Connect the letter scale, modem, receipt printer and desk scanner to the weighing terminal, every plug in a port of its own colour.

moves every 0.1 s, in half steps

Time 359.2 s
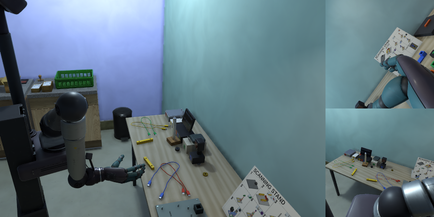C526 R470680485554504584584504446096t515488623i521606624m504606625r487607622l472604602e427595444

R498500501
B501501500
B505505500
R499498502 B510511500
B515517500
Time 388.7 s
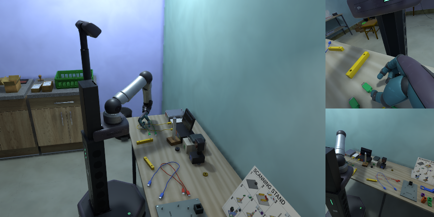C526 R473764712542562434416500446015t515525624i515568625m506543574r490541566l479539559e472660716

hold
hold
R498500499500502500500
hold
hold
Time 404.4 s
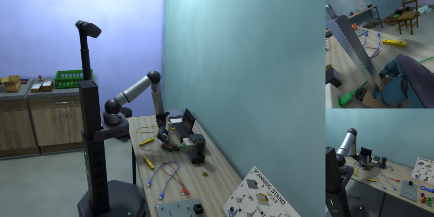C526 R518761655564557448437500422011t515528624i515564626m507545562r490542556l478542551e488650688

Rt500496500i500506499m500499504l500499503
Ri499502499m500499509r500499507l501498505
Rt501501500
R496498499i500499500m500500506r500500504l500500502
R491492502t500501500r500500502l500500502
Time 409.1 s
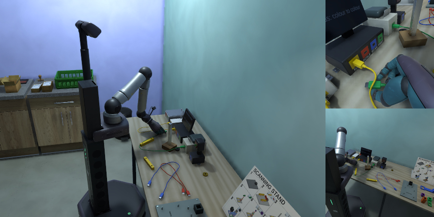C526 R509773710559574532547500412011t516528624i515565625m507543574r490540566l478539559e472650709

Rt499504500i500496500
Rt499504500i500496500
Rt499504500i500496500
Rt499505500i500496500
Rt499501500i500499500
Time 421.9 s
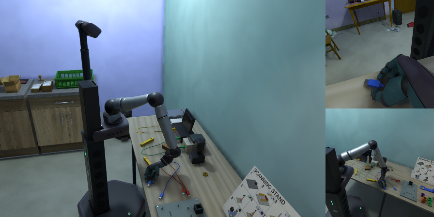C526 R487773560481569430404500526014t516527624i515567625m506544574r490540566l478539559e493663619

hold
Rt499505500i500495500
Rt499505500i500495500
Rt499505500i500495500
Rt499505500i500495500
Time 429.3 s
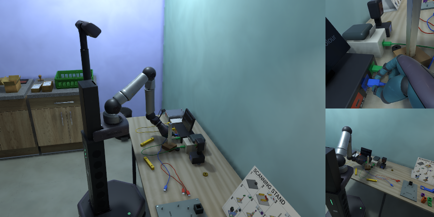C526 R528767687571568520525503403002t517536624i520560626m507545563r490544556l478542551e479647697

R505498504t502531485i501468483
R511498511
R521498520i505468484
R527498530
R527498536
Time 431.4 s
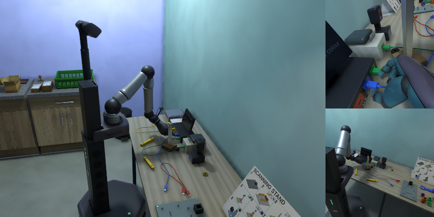C526 R525762687575564518523500403022t514523623i515576625m507545567r490541559l478540554e476644699

R464474465500536494500i500497501m499499506r500500506l500501504
R464478459502544494500t501499501i500498500m500500503r500499505l501499504
R464480457502546494500m500500502r500499504l501499504
R467484454500546494500r500500502
R472490451499546496500
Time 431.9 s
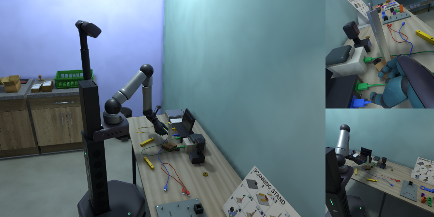C526 R517757678580560494492500400022t515521625i515573625m506543574r490540566l479539559e475641698

R475498448499548498500
R477504446499548498500
R482508445499546498500
R492512440499546496500
R504516433499542496500
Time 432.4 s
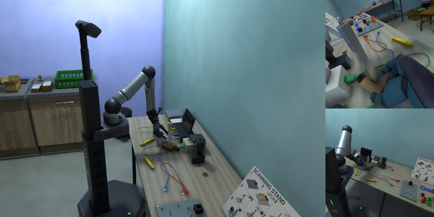C526 R513757666574558466458500409022t515521625i515573625m506543574r490540566l479539559e479644695

R519518439501532498500
R528518452500518500500
R527514468
R520510479
R511506489
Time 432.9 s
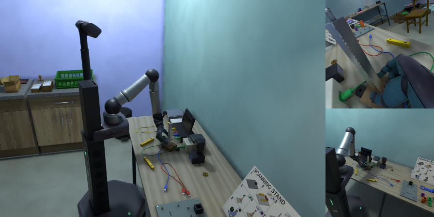C526 R517761656569557455446500416022t515521625i515573625m506543574r490540566l479539559e485648691

hold
hold
hold
Rt500506500i500495500
hold
Ri500495500
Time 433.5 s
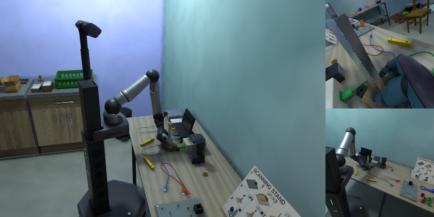C526 R518761655569558456446500416016t515525625i515570626m506543574r490540566l479539559e485649691

Rt500505500i500494500
Rt500505500
Rt500505500i500494500
Rt500505500i501494500
Rt500501500i500498500
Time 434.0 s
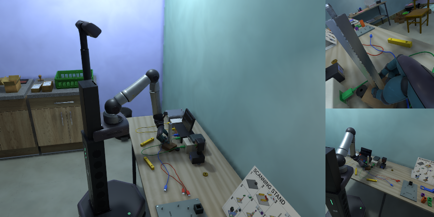C526 R518761655569558456446500416008t515531625i515564626m506543574r490540566l479539559e485649691

R501498502501502498500t501513496i502487496m500500499r500500499l500500499
R507498506501504498500t502525490i504476490m500500497r500500497l500500497
R515498512500506500500t504533485i506468484l501500497
R521498520500506500500m500500497r500500497
R525500530500508500500t506532486i506467484m500500497r500500497l501501498
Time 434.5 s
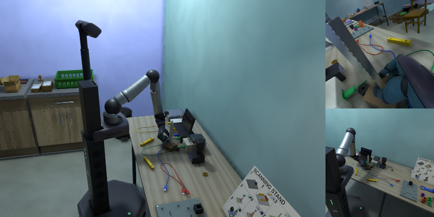C526 R520761657568557453443500418004t513534624i516562626m506543571r490540563l479539557e486649691

R523500537500510500500m500500497l501500498
R517500538500510500500m500500497r500500497l500500498
R509500536502508501500t506532485m500500497r500500497l500500498
R503500526502506501500
R501500519m500500497r500501497l500501498
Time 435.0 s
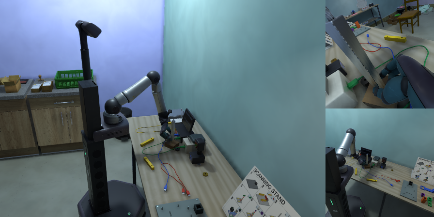C526 R524761665564558449438500422004t514534624i515562626m506544567r490540559l479540553e487652692

R500500508500502500500
R499500504
Rm500501498r499501499l500501499
hold
hold
R497500503501508498500t507531486r500502499
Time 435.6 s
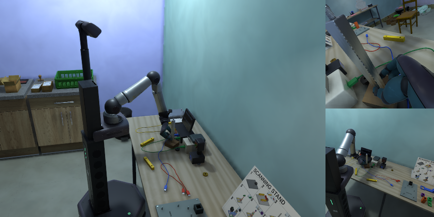C526 R524761666564557448437500422004t514534624i515562626m506545563r490542556l478541551e487653692

R494500507501514498500
R494500509500518500500
R494498507502516501500
hold
hold
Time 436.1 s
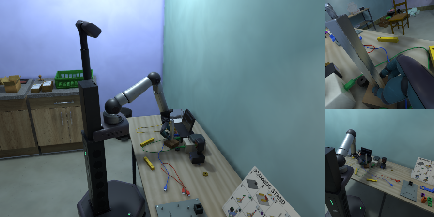C526 R523761667558558442430500429004t514534624i515562626m506545563r490543556l478541551e488654692

R498500499500502500500
hold
hold
hold
Rt505524490i505475489
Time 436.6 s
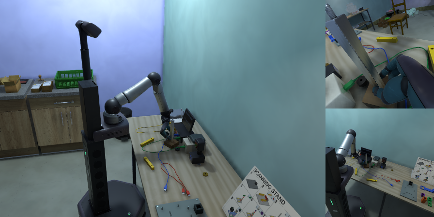C526 R522761667558557442429500430004t515534624i515562626m506545563r490543556l478541551e488654692

R498498499t501509498i501491498
Rt500499500i500501500
Rt500497500i500503500
Rt500495500i500504500
Rt501493500i500504499m500500502r500498504l500500503
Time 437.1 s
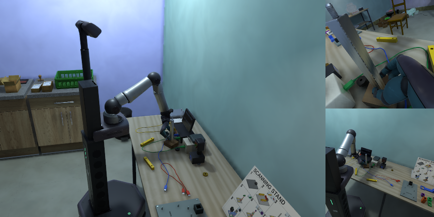C526 R522761667558558442429500429010t514531624i515566626m506545563r490543556l478541551e488654692

Rt501495500m500499507r500499503l500499503
Rm500499509r500498507l501498506
Ri500499500m500499507r500499504
R498496499i500499500m500500505r500500504l500500503
R495492503m500500502r500500502l500500502
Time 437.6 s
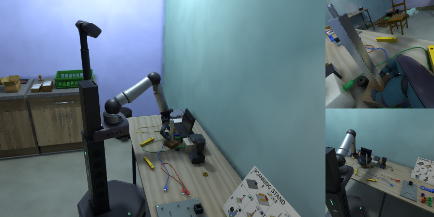C526 R522761667558558442429500430015t515526624i515569625m507543573r490541563l479539557e488654692

R484478514502500501500m500500502r500500502l500500502
R469464523503500503500
R445458520r500499501
R427462503503502503500i500498500r500499501
R419476463503506503500
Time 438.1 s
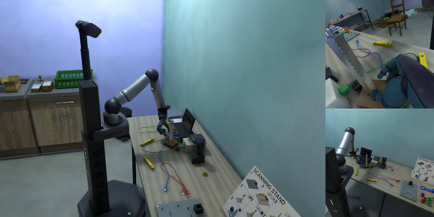C526 R514755671557559443429500430015t515526624i515569625m507543574r490540565l478539559e483647692

R422488423502512501500r500500501
R430498394500516500500
R440502380500518500500
R454504373500520500500
R463506370502522501500
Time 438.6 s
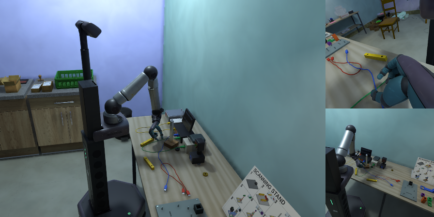C526 R499754650550560438422500437014t515526624i515567625m507543574r490540566l478539559e483641684

R474508367500524500500
R482508367499526502500
R489510364499526502500
R496510364502526501500
R504512364502528501500
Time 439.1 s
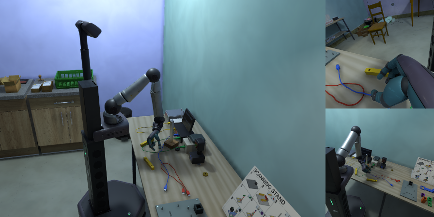C526 R495756620537560429412500453014t515526624i515567625m507543574r490540566l478539559e488641670

R512512366500532500500
R522514367500534500500
R531514370502538501500
R542516370502540499500
R549518372502542499500
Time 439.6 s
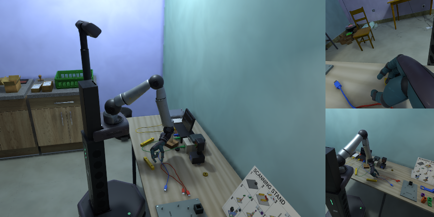C526 R500759591517561423402500478014t515526624i515567625m507543574r490540566l478539559e493647650

R555520376502544499500
R555520380504544501500
R549516395504538501500
R540514415502530501500
R529510439501522498500
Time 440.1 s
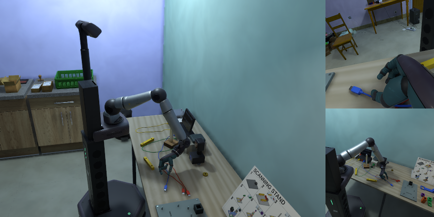C526 R511764567493563423400499509014t515526624i515567625m507543574r490540566l478539559e498662631

R519506460501516498500
R510502478
hold
R499498498
R498498499
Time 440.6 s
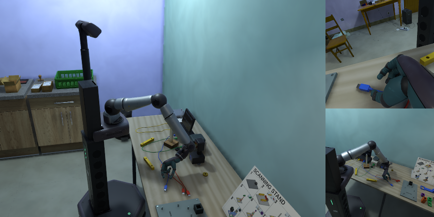C526 R513765561487563424401500516014t515526624i515567625m507543574r490540566l478539559e498668626

hold
hold
hold
hold
hold
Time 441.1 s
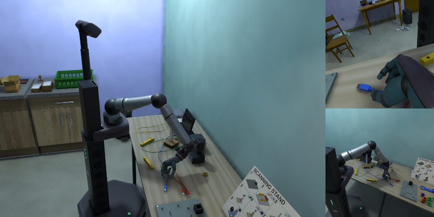C526 R513765561488563423401500516014t515526624i515567625m507543574r490540566l478539559e498668626

R494508478506500500500
R490518454511502499500
R489526443513502497500
R490528452511500497500
R492528469
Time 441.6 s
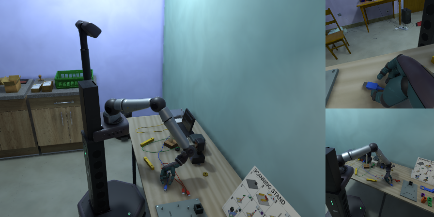C526 R512770553488569428401500517014t515526624i515567625m507543574r490540566l478539559e496671620

R495524482504500499500
R496518491
R497512495
hold
R498502499
Rt499500500
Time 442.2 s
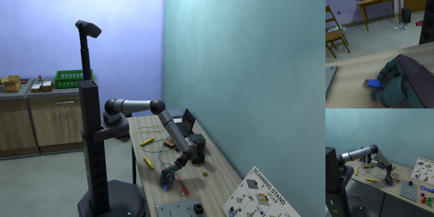C526 R511773551488570429401500517014t516526624i515567625m507543574r490540566l478539559e496675617

Rt499502500i500497500m500501500
Rt500507499i501493499m500500498r500500498l501500498
Rt501513497i502487497m500500497r500500497
Rt501523493i503478492m500500497l501500497
Rt502529488i504473487m500500497r500500497
Rt501520492i503481492m500500497r500500497l500500498
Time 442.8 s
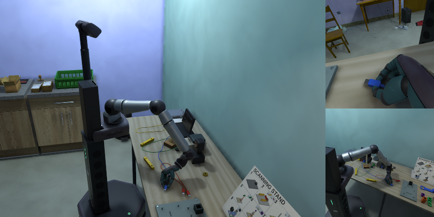C526 R511773551488570429401500517002t516534623i516559624m507543571r490540563l479539556e496675617

R498498501t500512496i502488496m500500497r500500497l500500498
Rt500510497i501489497m500500497r500500497l500500498
Rt500511497m500500497r500500497l500501498
R498490501t500512497i501488496m500500497l500501498
R499482502498498499500i501487496m500500497r500501498l500501498
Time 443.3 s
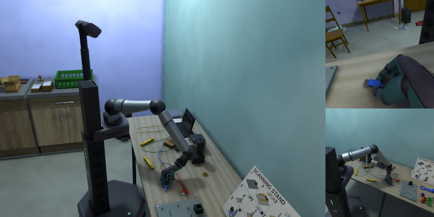C526 R511773551488570429401500517003t516534623i516560625m507543566r490540559l479540553e496675617

R500472506496486499500
R503462513492474498500t501513496i502487496m500501498r500501498l500501498
R504450524488458499500
R506440531484444500500
R511438544482430499500m500501499r499502499
